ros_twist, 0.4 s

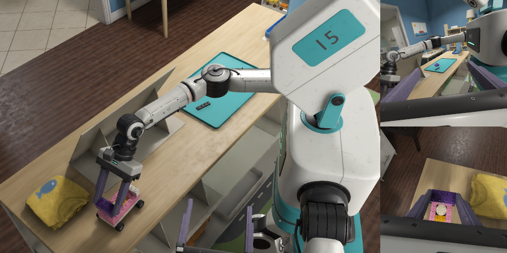R 617 155 100, 22 52 -83, 92 -39 0, 63. L 281 225 303, 5 -100 -7, -100 -5 0, 128. Base. Camera 257 709 1099, 13 -67 -73, -98 -20 0

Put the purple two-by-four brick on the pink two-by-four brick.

right_twist: {linear: {x: -0.001, y: -0.004, z: -0.048}, angular: {x: 0.05, y: -0.01, z: 0.02}}
right_gripper: {position: 0.053}
left_twist: {linear: {x: 0.000, y: 0.000, z: 0.000}, angular: {x: 0.00, y: 0.00, z: 0.00}}
left_gripper: {position: 0.128}
cmd_vel: {linear: {x: 0.000, y: 0.000}, angular: {z: 0.000}}
